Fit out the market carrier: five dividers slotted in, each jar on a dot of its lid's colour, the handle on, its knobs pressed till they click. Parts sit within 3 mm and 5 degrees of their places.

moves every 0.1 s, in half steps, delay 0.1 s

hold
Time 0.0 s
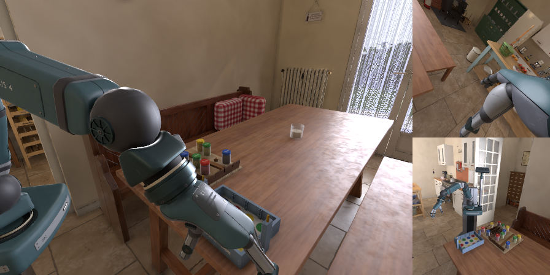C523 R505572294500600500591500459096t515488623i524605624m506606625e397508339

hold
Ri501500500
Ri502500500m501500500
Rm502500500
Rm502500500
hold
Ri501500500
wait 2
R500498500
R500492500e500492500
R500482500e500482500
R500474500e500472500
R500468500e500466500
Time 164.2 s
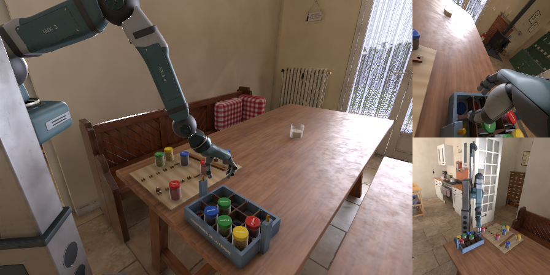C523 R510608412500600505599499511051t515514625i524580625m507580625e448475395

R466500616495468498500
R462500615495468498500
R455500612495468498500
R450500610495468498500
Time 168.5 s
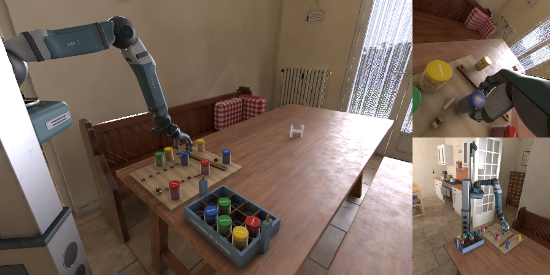C523 R471623483507600494563500578040t515519624i524574625m506574625e430487440

hold
R500488500i499493499
R500474500
R502450499
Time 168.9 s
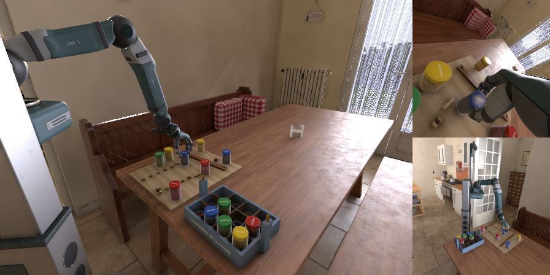C523 R471621483507600494563500578039t515519624i524574625m506573625e430487440

R505430496
R522420481500504500500
R540424463500510500500
R562446444500516500500
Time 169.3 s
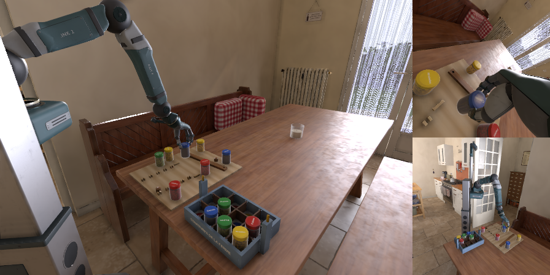C523 R474607480508599494565500576039t515519624i524574625m506573625e428476437

R572474428500520500500
R577490419500522500500
R576496413500522500500
R573496410500522500500
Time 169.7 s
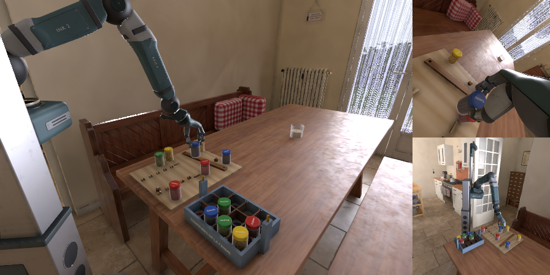C523 R488602466507600493575500566039t515519624i524574625m506573625e433470427

R567496407500522500500
R565496403500522500500
R562496402500522500500
R557496400500522500500
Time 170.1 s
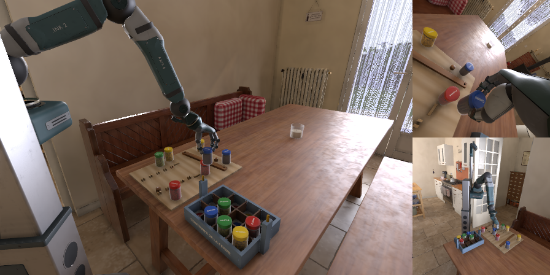C523 R502602447505600492585500553039t515519624i524574625m506573625e439471417

R553496397500522500500
R548496396499520498500
R544496393499520498500
R539496391500522500500
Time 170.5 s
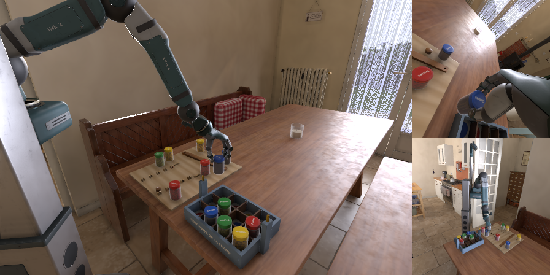C523 R513601426504600491592500540039t515519624i524574625m506573625e444471406

R536496390500522500500
R532496390500520500500
R527498388500520500500
R522498388500520500500
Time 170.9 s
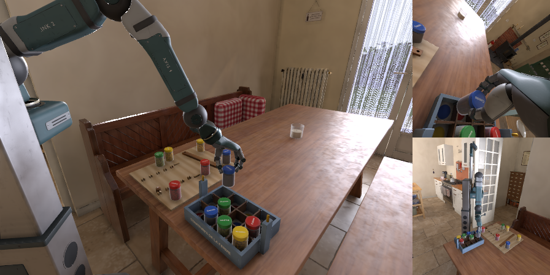C523 R520600404502600491597500525039t515519624i524574625m506573625e447472394

R519496389500520500500
R513496401500518500500
R507498417500514500500
R502506444500510500500
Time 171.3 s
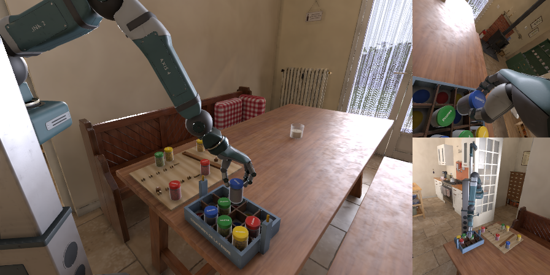C523 R523600383501600491599500511039t515519624i524574625m506573625e448473383

R501512469
R500512487499502498500
R502508495
R499504498
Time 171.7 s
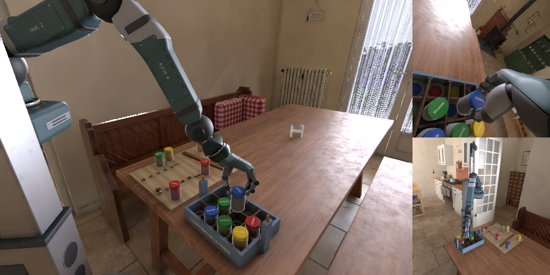C523 R524602377501600491600500507039t515519624i524574625m506573625e449474379

hold
hold
R500500500
hold
hold
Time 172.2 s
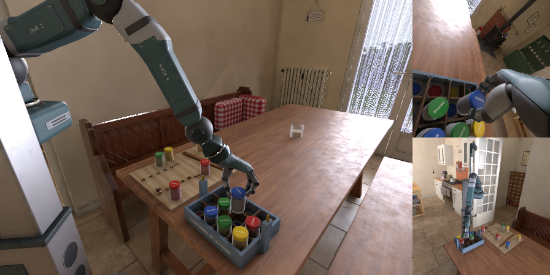C523 R524603377501600490600499507039t515519624i524574625m506573625e449475379

hold
R500508500
R500522500
R498540501
R498554501
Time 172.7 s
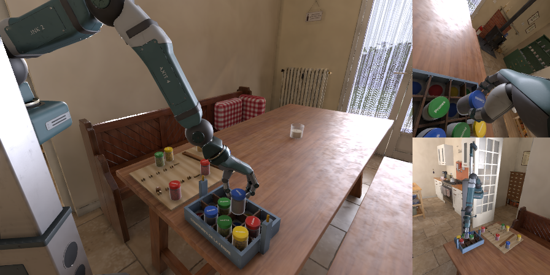C523 R524605377501600490600500507039t515519624i524574625m506573625e450477379

R500560500
R500558500
R498546501t499513498i499492499
R498530501
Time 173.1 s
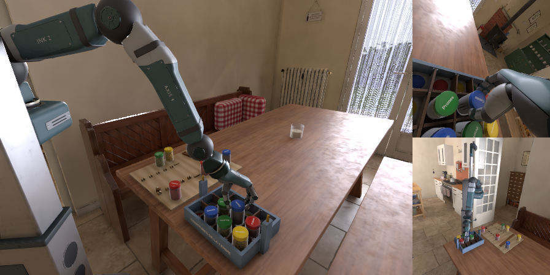C523 R524617377501600490600500507039t515519624i524574625m506573625e453487378

R500516500
R500510500
hold
R500502500t501510499i499495499m500495499
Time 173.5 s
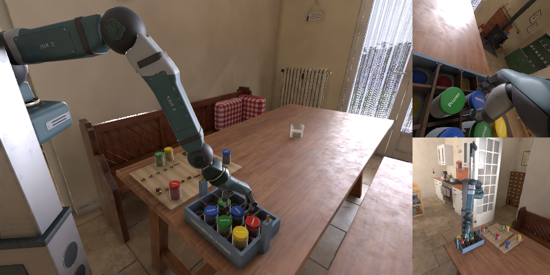C523 R524622377501600490600500507039t514519624i524573626m506573625e454491378

Rt501503500i500498500m500498500
Rt500499500i500501500m500501500
Rt500497500i500504500m500504500
Rt500496500i500506500m500506500
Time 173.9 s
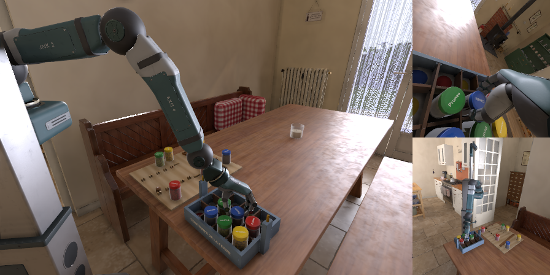C523 R524622377501600490600499507041t513517625i524573626m506574625e454492378

Rt501496500i500506500m500506500
Rt502498500m500503500
hold
hold
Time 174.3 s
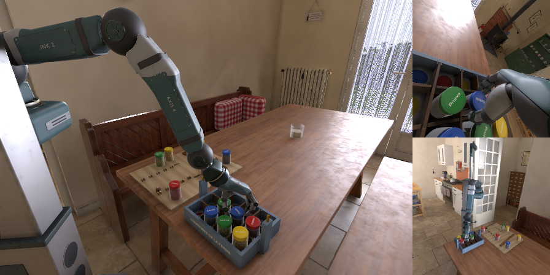C523 R524623377501600490600499507051t514513624i524580626m506580625e454492378

hold
R500490500
R498476501
R494454507500498500500i500499500
R486442518498496501500
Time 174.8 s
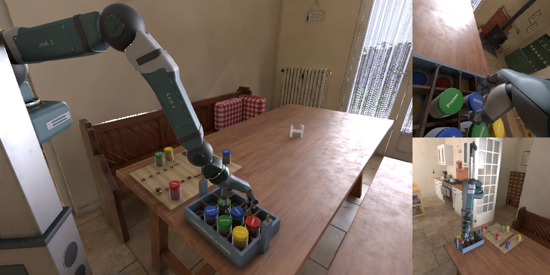C523 R523619377501600490600499507052t515514624i524580626m506580625e454490379

R465446539498490501500
R444458560496484500500
R429468574496480500500
R423474576496480500500
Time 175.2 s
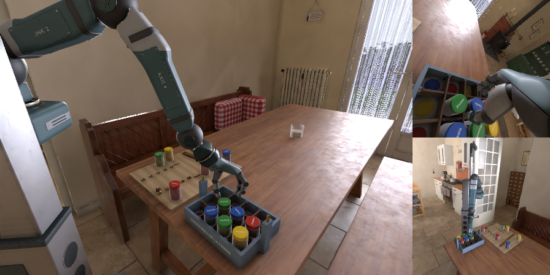C523 R515609386503599489599499516051t515513624i524580626m506580625e450477383

R420478573496480500500
R418480570496478500500
R414478567496478500500
R410478562496478500500
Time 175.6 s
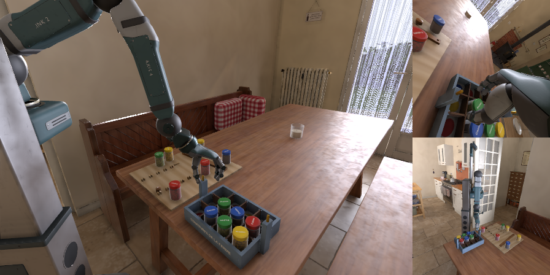C523 R498604401505599486595499531051t515513624i524579626m506580625e445468391

R406478558496478500500
R406480553497478499500
R406492549497478499500
R410508543496478500500
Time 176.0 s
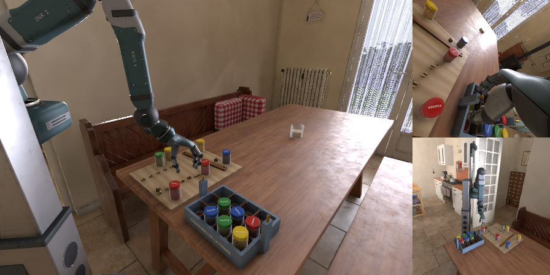C523 R479599412509598484589499546051t515513624i524579626m506580625e439461399

R436534528497484499500
R466554516498492501500
R486552509
R497536504
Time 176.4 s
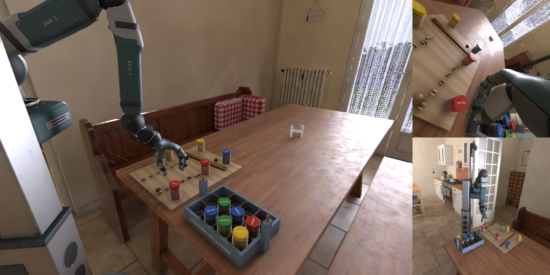C523 R467607416511598483584500555051t515513624i524579626m506580625e440465406

R498520501500500500500
R500510500
R501506502
hold
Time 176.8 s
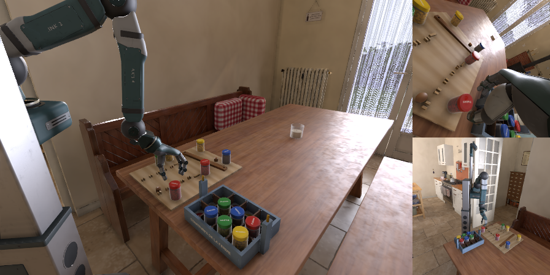C523 R467611417511598484584500555051t515513624i524579626m506580625e443471407

hold
R500500500
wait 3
R500508500
R500516500
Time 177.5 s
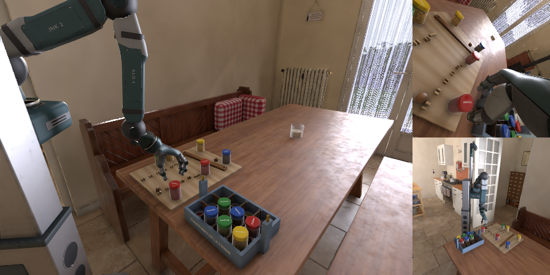C523 R467612417511598484584500555051t515513624i524579626m506580625e443471408

R500530500
R500538500
R501538502
R500530500
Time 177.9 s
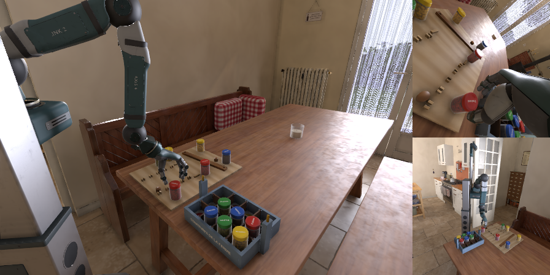C523 R467617417511598484584500555051t515513624i524579626m506580625e446477408

R500522500
R498516501
hold
R500504500
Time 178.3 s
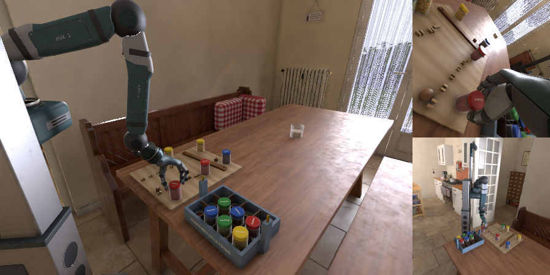C523 R467622417511598484584500555051t515513624i524579626m506580625e447482409

hold
Rt500505500i500495500m500495500
hold
Rt500505500i500494500m500495500
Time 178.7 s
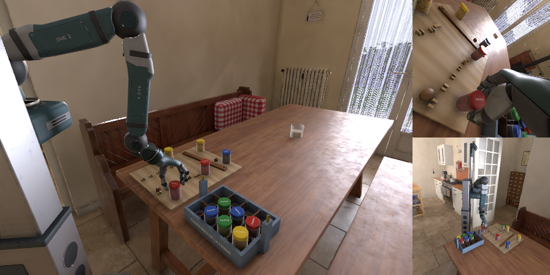C523 R467623417511598484584500555050t515514624i524579626m506579625e448483409

Rt500504500i500494500m500495500
Rt500501500i500499500m500495500
Rt500499500m500495500
Rt500505499i499496499m500499499
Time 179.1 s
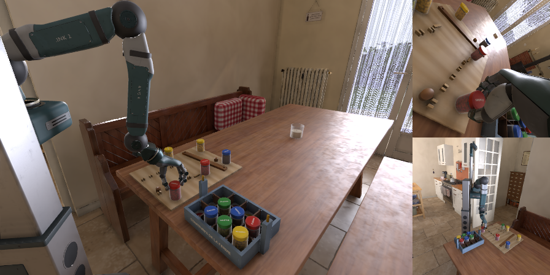C523 R467623417511598484584500555041t515517625i524574626m506573625e447483409

Rt501511499i499493499m500498499
Rt501512498m500498499
Ri500495499
Rt501510498m500497499
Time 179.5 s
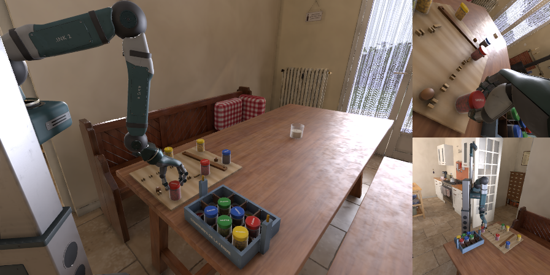C523 R467623417511598484584500555040t515518624i524573626m506573625e448483409

Rt501509499i500494499
Ri499494499
hold
hold
R500490500
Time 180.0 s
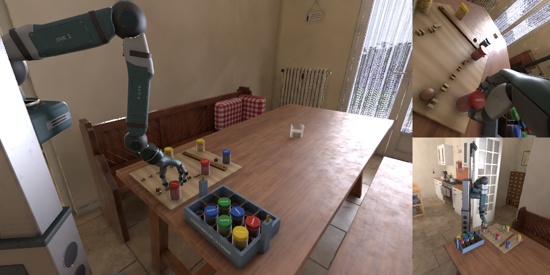C523 R467623417511598484584500555040t515518624i524573626m507573625e448483409

R500478500
R505460496
R513448490500504500500
R533448471500510500500t500511498m500496499
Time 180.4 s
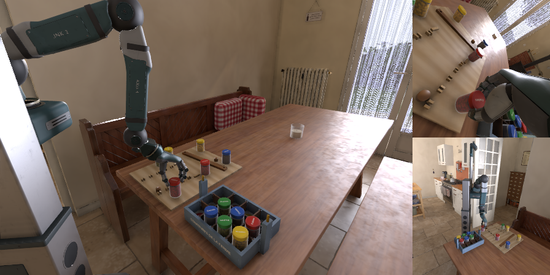C523 R468617416511598483584500555040t515518624i524573626m507573625e446478408

R553454453500516500500t501512498i499493499
R567460440500520500500t501513498i499492499m500495499
R568462433500520500500
R563464428500520500500
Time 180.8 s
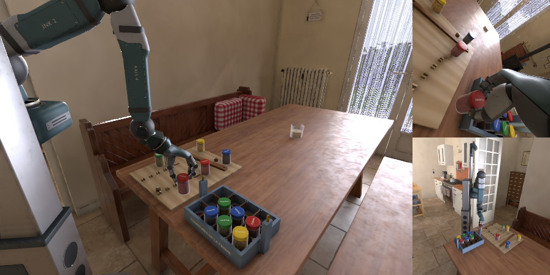C523 R479608407508598483590500544039t515519624i524573626m507573625e444469400

R554466428500520500500
R547470436499516498500
R536478445499512498500
R524492462500508500500
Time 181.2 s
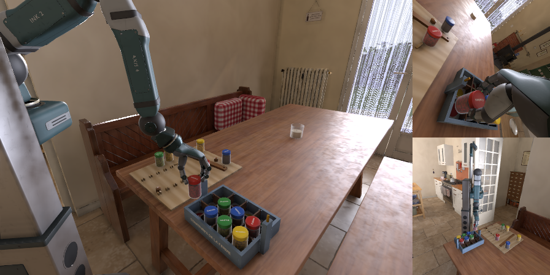C523 R490602393507598482595500533039t515519624i524573626m507573625e443463389

R512506479500506500500
R505510491
R501508497
R499504498
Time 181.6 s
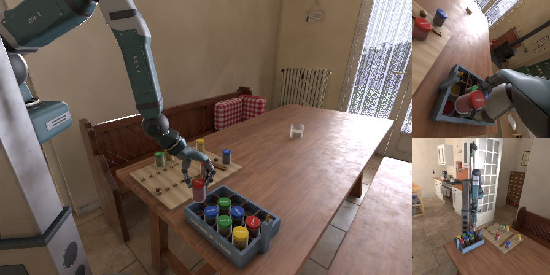C523 R492602389506598482596500529039t515519624i524573626m507573625e443464386

hold
R500500500
hold
R498500501
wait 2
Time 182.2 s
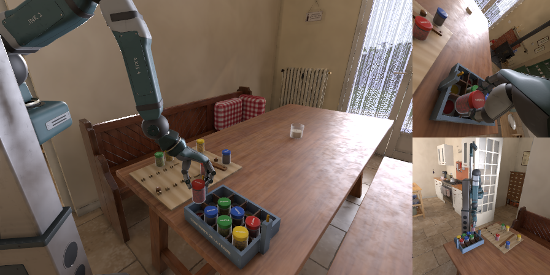C523 R492603389506598481596500529039t515519624i524573626m507573625e444465386

hold
R501510502
R500522504500498500500
R500540504
R501552502
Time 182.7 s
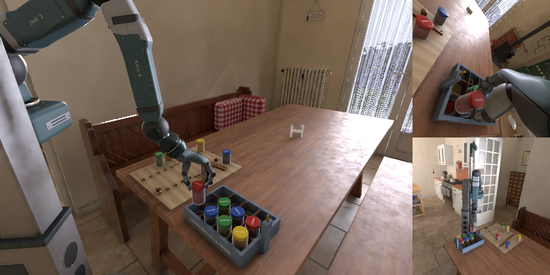C523 R492605390506598481596500530039t515519624i524573626m507573625e445467387

R500560500
R500558500
R500546500
R498532501
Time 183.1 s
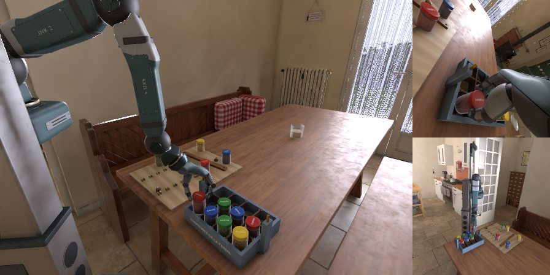C523 R492617390506598481595500530039t515519624i524573626m507573625e450478387

R498518501
R500508500
R500504500
R500504500t501510499i500494499m500496499
